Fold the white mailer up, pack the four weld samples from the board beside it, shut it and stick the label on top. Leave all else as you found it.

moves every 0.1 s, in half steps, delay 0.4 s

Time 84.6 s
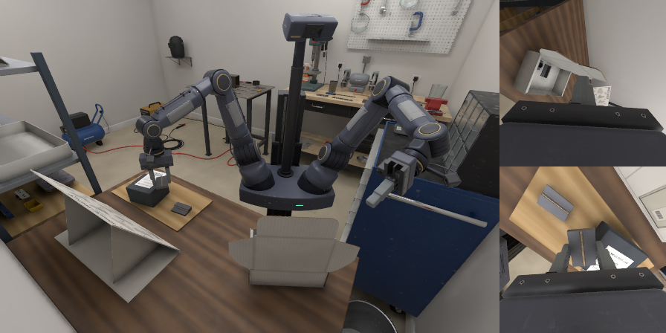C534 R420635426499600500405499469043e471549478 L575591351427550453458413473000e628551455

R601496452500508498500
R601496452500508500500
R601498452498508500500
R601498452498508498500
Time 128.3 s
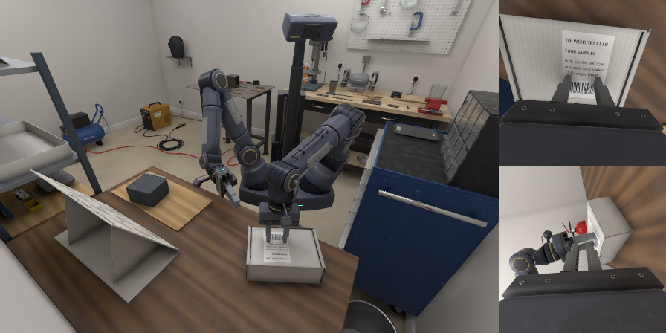C534 R494627390550520416496598521013e466551484 L525642366500600494400500503040e580565422

L502508504484500499500
L502508504488500501500
hold
hold
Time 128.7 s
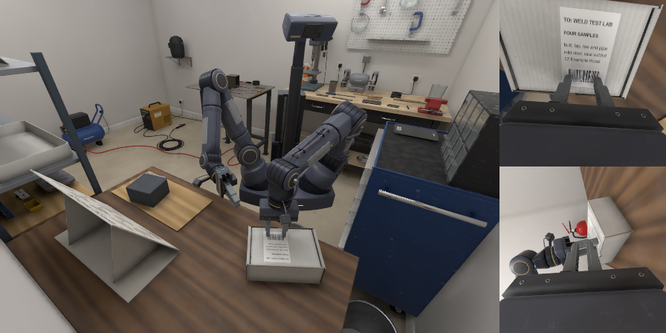C534 R494627390550520416496598521013e466551484 L525643372500600499400500504040e581564424

R502498502500500500537 L502490504
L504470504500500500520
L514448503
R502498502 L532440506
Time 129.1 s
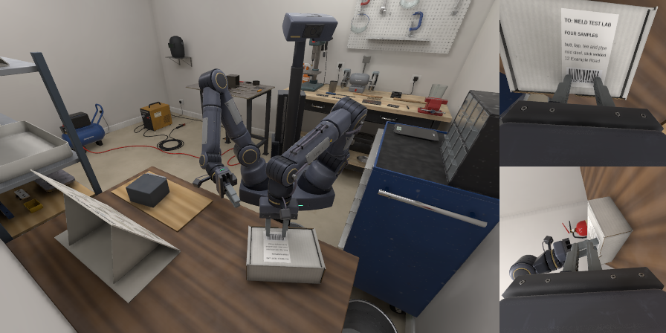C534 R494627390550520416496598521013e466551484 L525643372499600492400500504040e582562426

L560450509
L581466515
L593472515
L595476515
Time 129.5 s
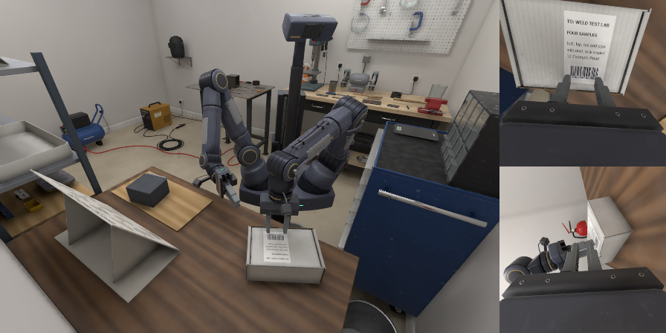C534 R494627390550520416496598521022e467551484 L527636373500600492400500504056e585559429

L595478517
L591478517
L573482512
L554486509
